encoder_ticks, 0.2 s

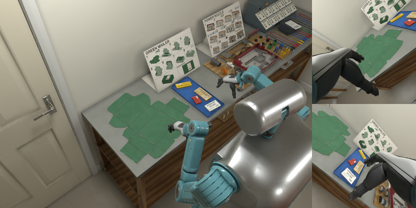R joints 4 47 8 120 43 -82 16, 422 -389 217, -1 0 -100, 100 1 -1, 96, tips 15 -12 123, 21 105 124, 4 106 125. L joints 20 -1 -44 127 -15 -113 37, 369 36 222, -1 0 -100, -100 -1 1, 96, tips 15 11 123, 21 -104 125, 4 -106 125. Torso joints 429. Base. Camera -96 606 1336, 49 -42 -76, -66 -76 0
2092,2580,2137,3412,2535,1120,2227,96,15,-12,123,21,105,124,4,106,125,2275,2037,1546,3491,1872,763,2468,96,15,11,123,21,-104,125,4,-106,125,429,0,0,2048

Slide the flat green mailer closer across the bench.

2285,2545,1980,3321,2506,1077,2237,95,15,-10,124,21,103,125,4,103,125,2334,2053,1662,3429,1951,782,2420,96,15,9,124,21,-102,126,4,-103,125,429,0,0,2048
